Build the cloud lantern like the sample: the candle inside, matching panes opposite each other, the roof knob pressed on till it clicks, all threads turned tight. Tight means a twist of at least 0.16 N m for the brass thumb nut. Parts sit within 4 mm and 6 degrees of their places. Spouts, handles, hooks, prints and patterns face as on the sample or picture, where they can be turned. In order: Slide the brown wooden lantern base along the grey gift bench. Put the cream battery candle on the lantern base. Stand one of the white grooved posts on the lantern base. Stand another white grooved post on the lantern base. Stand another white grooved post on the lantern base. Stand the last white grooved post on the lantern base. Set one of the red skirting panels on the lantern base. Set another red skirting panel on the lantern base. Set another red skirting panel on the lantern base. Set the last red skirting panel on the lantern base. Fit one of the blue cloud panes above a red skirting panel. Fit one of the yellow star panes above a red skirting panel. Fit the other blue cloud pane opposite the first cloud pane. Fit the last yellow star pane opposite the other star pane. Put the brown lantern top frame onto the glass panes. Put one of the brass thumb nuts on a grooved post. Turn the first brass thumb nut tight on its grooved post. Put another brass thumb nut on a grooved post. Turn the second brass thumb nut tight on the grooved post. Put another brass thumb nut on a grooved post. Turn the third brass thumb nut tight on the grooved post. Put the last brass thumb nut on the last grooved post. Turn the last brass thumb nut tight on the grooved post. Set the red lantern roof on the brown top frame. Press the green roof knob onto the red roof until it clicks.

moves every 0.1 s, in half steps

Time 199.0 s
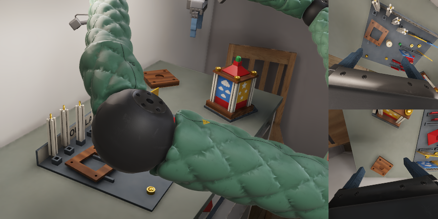C529 R541616613500600500474500404110e663590628 L472612485500600500526500596110e499574361

R502496496 L502498496
B498504495
B494514481
R504494495 L504494495 B488526463
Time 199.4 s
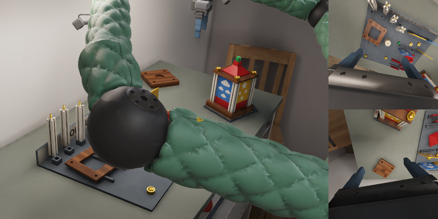C529 R549616614501600500470500405110e669590625 L475613489500600500531500595110e498574362

B484536449
B482543442
B482544441
B483540445
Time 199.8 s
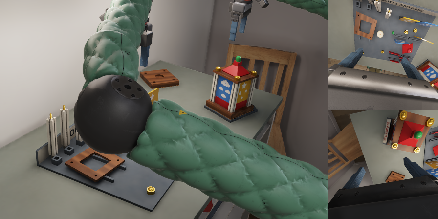C529 R584614608500600500454500411110e703590602 L490612497500600500546500589110e490574371

B487530458
B491519472
hold
hold
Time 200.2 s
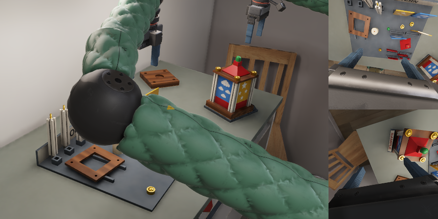C529 R597616607500600500448500415110e718590588 L495613503500600500552500585110e487574378

hold
hold
hold
hold
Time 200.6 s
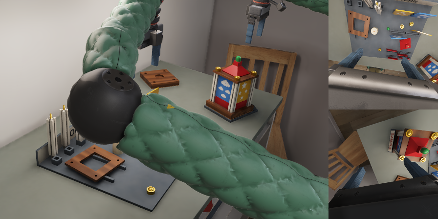C529 R597615606500600500448500415110e719590588 L495612502500600500552500585110e487574377

hold
hold
hold
hold
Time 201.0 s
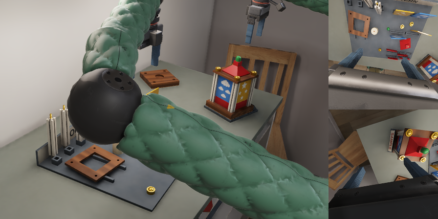C529 R597616607500600500448500415110e719590588 L495612503500600500552500585110e487574377

hold
Re493480497
Re491468494
Re493466493
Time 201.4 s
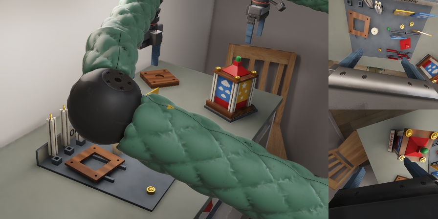C529 R597616606500600500448500415110e719587587 L495612502500600500552500585110e487574377

Re490464492
Re492462491
Re493462490
Re490460490
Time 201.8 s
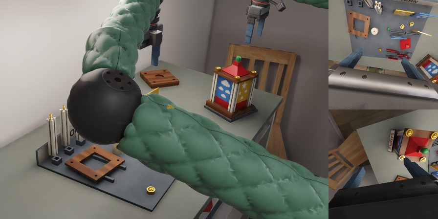C529 R597616606500600500448500415110e720581585 L495612502500600500552500585110e487574377

Re489464491
hold
hold
hold
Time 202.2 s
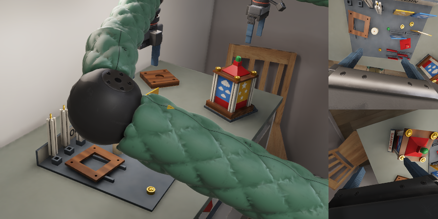C529 R597616606500600500448500415110e720577583 L495612502500600500552500585110e487574377

R493500500500504500500 L498496487
R481504503500508500460e467490508 L494494473
R459512511500510500460e449500518 L485490452
R441520520500514500460e431504523 L478486435
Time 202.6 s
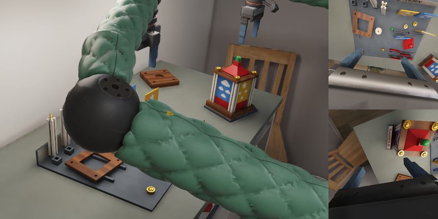C529 R590618609500600499443500418110e715577585 L493611495500600500552500585110e486574371

R430526525500516500500e420494521 L474484423
R424528527503514501500 L472482415
R423530528503514501500 L472482408
R416536533501514502500 L469480398e499510421
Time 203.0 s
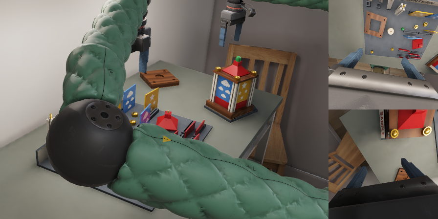C529 R573626616501600499434500425087e700574588 L487608477500600500552500585110e485576354

R410538534501516502465 L468480396e504508420
R411538533501516502500 L468480399e505514422
R413542532501516502500 L466480400e507516425
R416542533501516502500 L469480400e508518427
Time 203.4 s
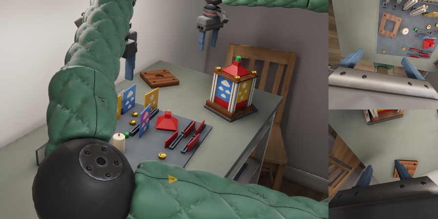C529 R553635624501600499425500434062e678570588 L479604455500600500552500585110e487577334

R418544532501514502500e390534509 L469480400e511518427
R418548532503514501500e394568518 L468480399e514518428
R419556533503516501500e393582517 L468480396e517520428
R422558531501516502500e394564504 L468480399e517522433
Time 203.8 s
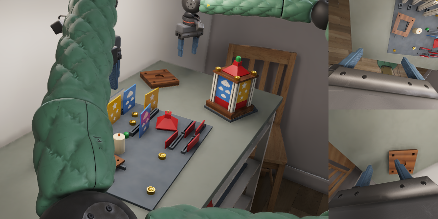C529 R535648631501600500418500443062e658581591 L471601433500600500552500585110e491581315

R428564529501516502500 L469482405e517520443
R435566525501516502500 L474484416
R447570519501516502500 L481486436
R464568515503512501500 L488490460
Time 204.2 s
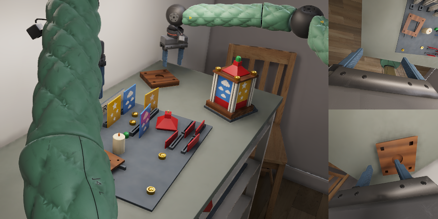C529 R521663636501600499412500453062e640589590 L466598417500600500552500585110e496585302

R481556511503508501500 L495492479
R494536506501506502500
R501516502
R502502499
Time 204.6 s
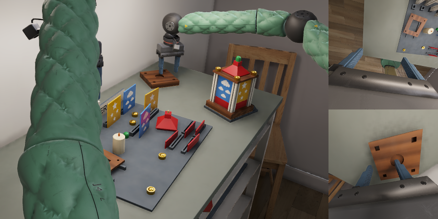C529 R519671637500600500410500456062e636594590 L465597415500600500552500585110e497585300

hold
hold
hold
L502498499
hold
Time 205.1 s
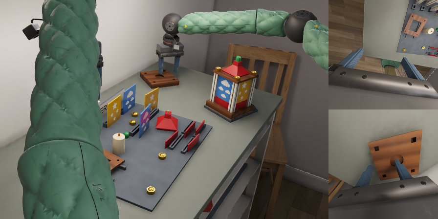C529 R519671637500600500410500456062e636594590 L465598415500600500552500585110e497585300

R506494498 L503496498
hold
L504496499
R503496498 L504496499
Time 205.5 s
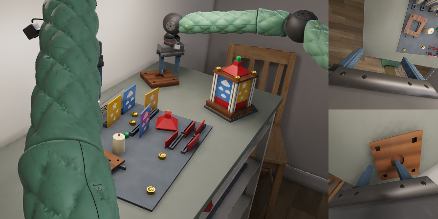C529 R520671637500600500410500456062e637594590 L466597415500600500552500585110e497585300

hold
hold
R502502499
R502510499
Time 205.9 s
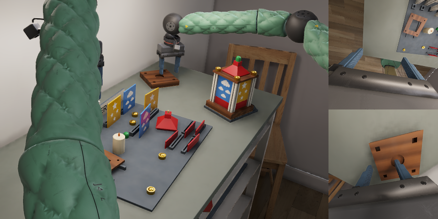C529 R520671637500600500410500456062e637594590 L466597415500600500552500585110e497585300

R502516499
R502518499
R502510499
hold
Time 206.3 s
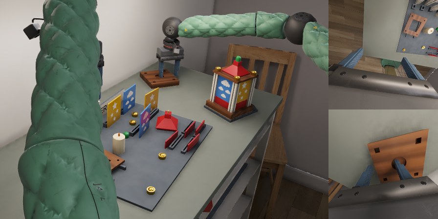C529 R520675637500600500410500456062e636596590 L466597415500600500552500585110e497585300

R502496499500500500482
Re473504492
R502496499
hold
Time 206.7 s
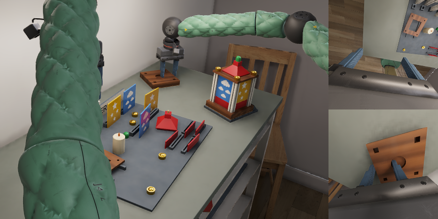C529 R519675637500600500410500456048e636595590 L466597415500600500552500585110e497585300

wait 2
R503496498500500500495
hold
R508496497500492500500
R512496497500482500500
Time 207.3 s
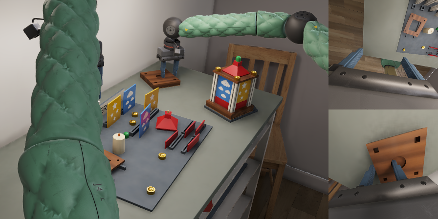C529 R520675637500600500412500452048e637595590 L466597415500600500552500585110e497585300

R517496496500472500500
R520496494500466500500
R522496493500464500500
R519496492500464500500
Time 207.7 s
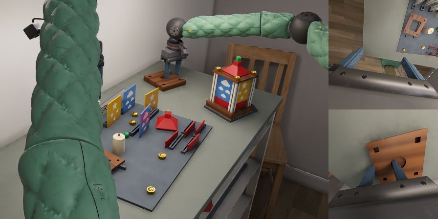C529 R524675636500600500427500432048e641595592 L466597415500600500552500585110e497585300

R517496493500468500500
R515496494500474500500
R512496497500484500500
R505496497500494500500
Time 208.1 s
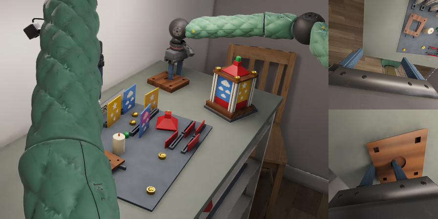C529 R526675635500600500439500421048e645596593 L466597415500600500552500585110e497585300

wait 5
R501496497
hold
hold
R502496499500500500513
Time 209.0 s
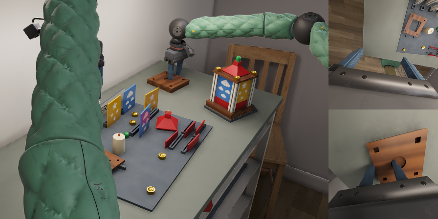C529 R526675635500600500439500421048e645596593 L466597415500600500552500585110e497585300

hold
hold
hold
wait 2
R501486497
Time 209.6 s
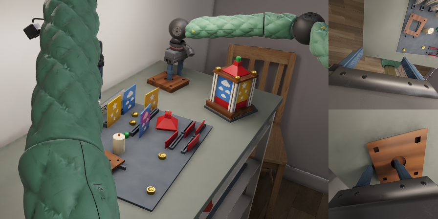C529 R526675635500600500439500421061e645596593 L466597415500600500552500585110e497585300

R501472494
R497456481500504500500e480484492
R491442465500506500500e478472489
R481436440500506500500
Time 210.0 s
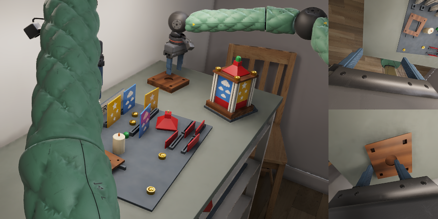C529 R525665630500600500437500423061e645591592 L466597415500600500552500585110e497585300

R476442422500508500500
R471448406500510500500
R471458404500510500500
R472468401500510500500e463478484
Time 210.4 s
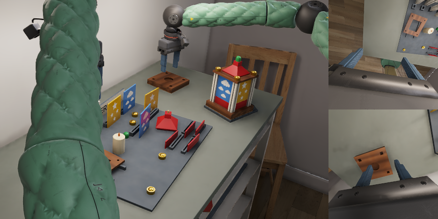C529 R518656610500600501431500427061e644585590 L466597415500600500552500585110e497585300

R469470398500510500500e458476480
R469474398500508500500e455480480
R469478398498508501500e453484481
R468478396498510501500e449484479
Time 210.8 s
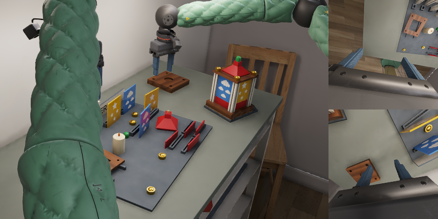C529 R511651587500600501426500432061e638578586 L466597415500600500552500585110e497585300

R468482396497510499500e445484477
R470486399500510500500e444486475
R469486398500510500500e443486473
R469488398498508501500e439490471
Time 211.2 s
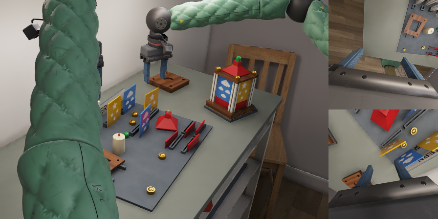C529 R502648562500600500421500439061e627572579 L465597415500600500552500585110e497585300

R468486396498508501500e437488468 L503496501
R468490396500510500500e436490466
R469492398500510500500e435492464
R471496396498508501500e433494461
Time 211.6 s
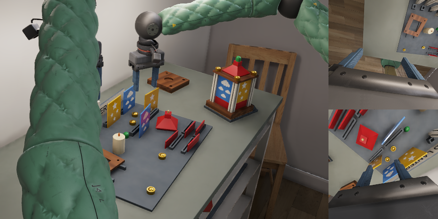C529 R496647542500600501417501444061e619568574 L465597414500600500552500585110e497585300

R470496399498508501500e433494458
R469496400500510500500e429496456
R469498398500510500500e427498453
R470504399498510501500e429502452
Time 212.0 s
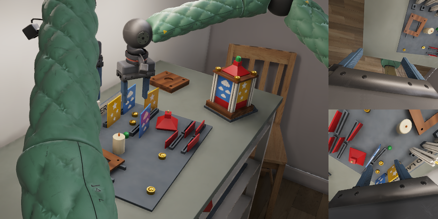C529 R488647519500600501413501450061e606565565 L465597414500600500552500585110e497585300

R469508398498510501500e428504447
R471514404500508500500e428508447
R474520411500508500500e432514449
R480530427498508501500e440520458
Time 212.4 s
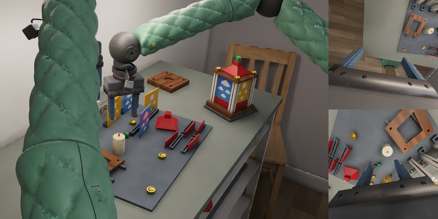C529 R482651499501600501410501456061e594564554 L465597414500600500552500585110e497585300

R488534450498506501500
R495530475
R500522493
R503510501
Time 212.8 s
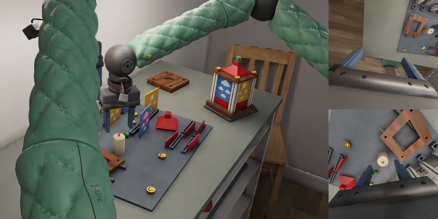C529 R480658494501600500409500458061e588566551 L465597415500600500552500585110e496585300

hold
hold
hold
R503498501
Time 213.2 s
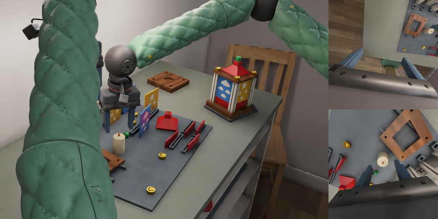C529 R480658493500600500409500458061e588567551 L465597414500600500552500585110e497585300

hold
R504498502
R505498504
hold
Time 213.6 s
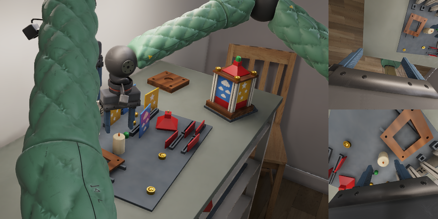C529 R480658494500600500409500458061e588567551 L465597415500600500552500585110e497585300

hold
hold
R503506501
R503518501
R504536502
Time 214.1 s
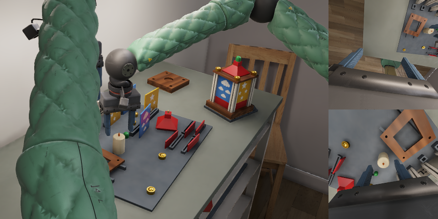C529 R480663494500600500409500458061e588569552 L465597414500600500552500585110e497585300

R504544502
R503540501
R503524501e480520492
R504508499
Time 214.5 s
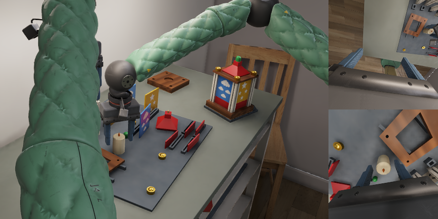C529 R480669494501600500409500458061e586572552 L465597415500600500552500585110e497585300

hold
R503498501
R501498502500502500471
hold
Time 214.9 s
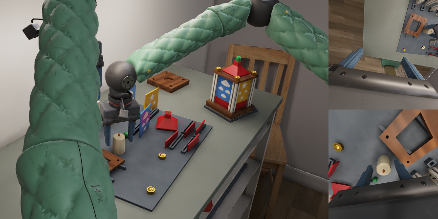C529 R481669494501600500409500458055e586572552 L465597415500600500552500585110e497585300

hold
hold
hold
hold
R503496501501500502495
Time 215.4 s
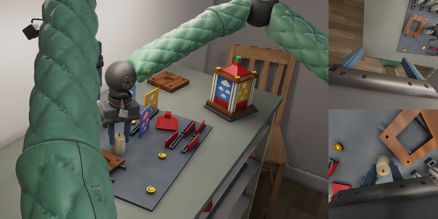C529 R481669494500600500409500458036e586571552 L465597415500600500552500585110e497585300

hold
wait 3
R503494501
hold
hold
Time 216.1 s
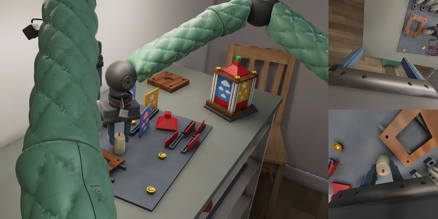C529 R480669494500600501409500458036e586571551 L465597415500600500552500585110e497585300

hold
R503486501
R504474502
R506452508500502500500
R508432519500504500500
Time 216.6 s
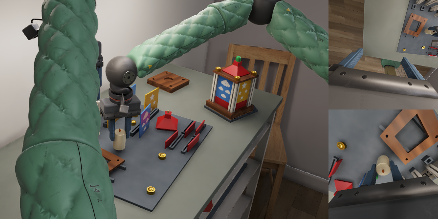C529 R481664495500600501409500459036e588569552 L465597415500600500552500585110e497585300

R513420537498506501500e523480509
R521420556500510500500
R526432574500510500500
R528444587500510500500
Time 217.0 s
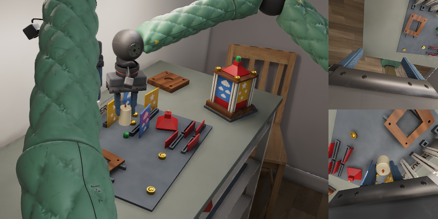C529 R484648506500600500407500465036e598562557 L466597414500600500552500585110e497585300

R530458598499512498500e541500532
R531466600499510498500e539500529
R532472597500510500500
R533478599501510502500
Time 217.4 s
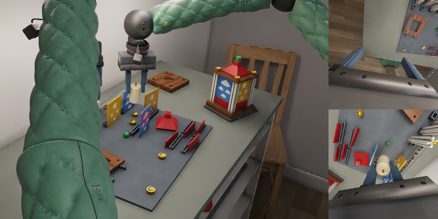C529 R490640528500600499404500472036e610561565 L465597415500600500552500585110e497585300

R533482603502510499500e536516531
R534486607502510499500e532514526
R533490606500512500500e532516526
R533492603500510500500e530522526
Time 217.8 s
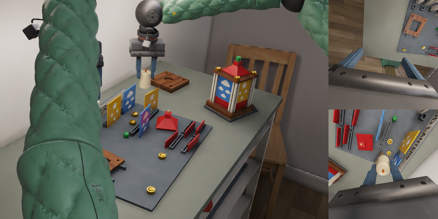C529 R497638550500600500402500480036e621563572 L465597415500600500552500585110e497585300

R536496606500510500500e527524525
R533500603501510502500e522524521
R533502603501510502500e519524521
R533504603502510499500e515528519
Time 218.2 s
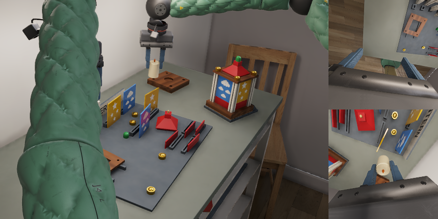C529 R504638573500600500401500488036e631566578 L465597415500600500552500585110e497585300

R533508603502512499500e511528517
R535510605500512500500e510530518
R533514603500510500500e506530515
R533520603500510500500e502532513
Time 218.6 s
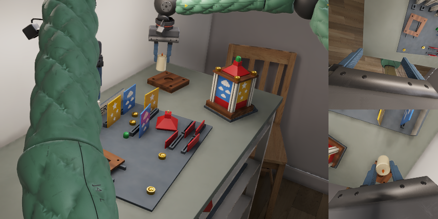C529 R511641596500600500400500496036e637571583 L465597415500600500552500585110e497585300

R531524600501510502500e502550521
R532530597501510502500e500564524
R530542591502510499500
R529550582502510499500
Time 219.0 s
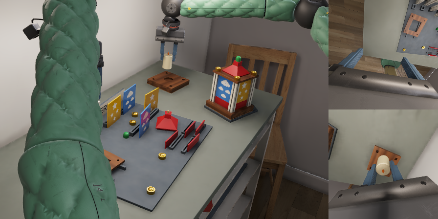C529 R517649618500600500400500504036e641581587 L466597415500600500552500585110e497586300

R520554559501508502500
R515554540501508502500
R508542519
R503526505
